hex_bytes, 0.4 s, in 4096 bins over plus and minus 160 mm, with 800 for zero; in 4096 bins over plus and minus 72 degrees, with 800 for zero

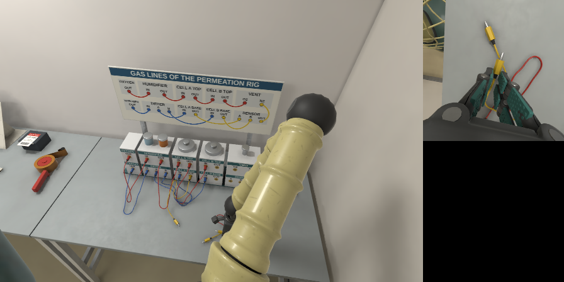R 105 1035 497, -5 100 2, 22 0 98, 13. Camera 1945, 2 68 73, 100 -3 0

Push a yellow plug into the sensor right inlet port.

7809667B67EC802A06FEF
